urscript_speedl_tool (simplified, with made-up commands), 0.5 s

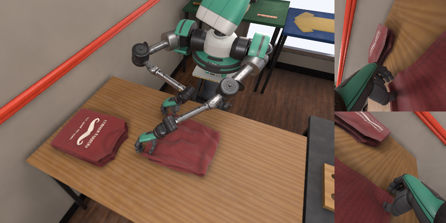R -16 920 811, -1 100 -1, -90 0 43, 32, tips 15 23 125, 21 71 125, 4 71 125, -12 71 122, -28 73 109. L -134 923 575, -17 91 -37, 93 3 -36, 33, tips 15 -23 124, 21 -70 125, 4 -71 125, -12 -72 122, -28 -73 110. Base. Camera 1746, -2 74 67, 100 3 0

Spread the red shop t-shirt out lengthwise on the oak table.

right: speedl(in_tool([-0.001, 0.000, 0.005, 0.00, 0.00, 0.00]), a=5)
right: rq_move(168)
right: set_thumb([0.000, 0.000, 0.000])
right: set_index([0.000, 0.000, 0.000])
right: set_middle([0.000, 0.000, 0.000])
right: set_ring([0.000, 0.000, 0.000])
right: set_little([0.000, 0.000, 0.000])
left: speedl(in_tool([0.002, 0.000, 0.004, 0.00, 0.00, 0.00]), a=5)
left: rq_move(167)
left: set_thumb([0.000, 0.000, 0.000])
left: set_index([0.000, 0.000, 0.000])
left: set_middle([0.000, 0.000, 0.000])
left: set_ring([0.000, 0.000, 0.000])
left: set_little([0.000, 0.000, 0.000])
set_base([0.000, 0.000, 0.000])
